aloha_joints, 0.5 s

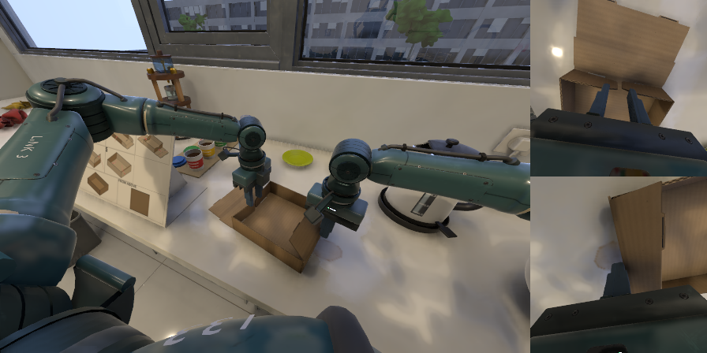R joints 94 20 -95 104 92 -86 99, 399 -21 61, 1 0 -100, 25 97 0, 0. L joints 108 43 -114 105 100 -75 -47, 451 190 56, 0 0 -100, 97 -26 0, 33. Torso joints 246. Base. Head 20 38. Camera 108 28 436, 74 27 -62, 35 -94 0
[1.880, 0.747, -1.997, 1.826, 1.743, -1.312, -0.824, 0.30, 1.637, 0.345, -1.652, 1.818, 1.607, -1.503, 1.725, 0.00, 0.246, 0.000, 0.000, 0.000, 0.353, 0.671]

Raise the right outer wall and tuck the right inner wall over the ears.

[1.855, 0.749, -2.015, 1.825, 1.712, -1.281, -0.823, 0.33, 1.606, 0.654, -1.616, 2.064, 1.557, -1.357, 1.671, 0.44, 0.246, 0.000, 0.000, 0.000, 0.353, 0.671]
